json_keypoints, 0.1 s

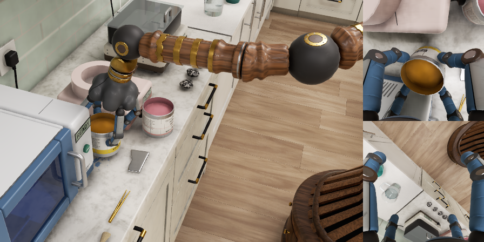R 559 -414 1231, 0 0 -100, 0 100 0, 195, tips 0 -110 179, 109 0 179, 0 109 179, -109 0 179. L 896 572 933, 27 4 -96, -68 -70 -22, 87, tips 0 53 179, 53 0 178, 0 -54 179, -53 0 179. Camera 445 1401 1711, 21 -75 -63, -95 -32 6
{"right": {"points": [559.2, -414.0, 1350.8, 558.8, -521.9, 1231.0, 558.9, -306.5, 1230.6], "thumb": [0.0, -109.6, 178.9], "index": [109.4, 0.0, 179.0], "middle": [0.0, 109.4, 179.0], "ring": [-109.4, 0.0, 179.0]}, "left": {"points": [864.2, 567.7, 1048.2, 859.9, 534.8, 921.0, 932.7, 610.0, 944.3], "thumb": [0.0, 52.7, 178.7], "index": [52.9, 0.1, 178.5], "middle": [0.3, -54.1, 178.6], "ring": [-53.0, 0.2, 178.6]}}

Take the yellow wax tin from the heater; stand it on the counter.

{"right": {"points": [558.0, -413.8, 1351.2, 557.8, -521.6, 1231.4, 557.8, -306.2, 1231.1]}, "left": {"points": [863.7, 567.8, 1038.4, 864.6, 540.3, 912.8, 927.4, 605.3, 933.1], "thumb": [0.0, 36.7, 174.1], "index": [30.8, 0.8, 171.5], "middle": [-0.2, -31.1, 171.6], "ring": [-30.1, -1.3, 171.7]}}
